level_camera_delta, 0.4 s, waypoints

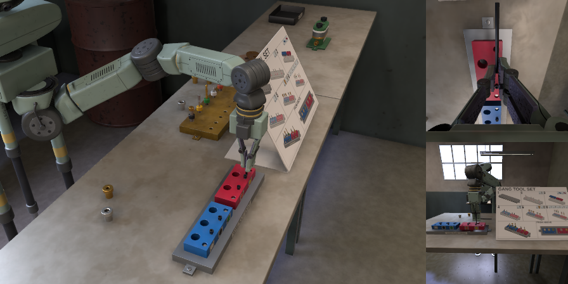R 82 669 889, 0 100 -1, 91 0 -42, 4. Base. Camera 767, -1 56 83, 100 1 0

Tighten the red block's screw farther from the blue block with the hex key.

R501500500500531500496 B500500500
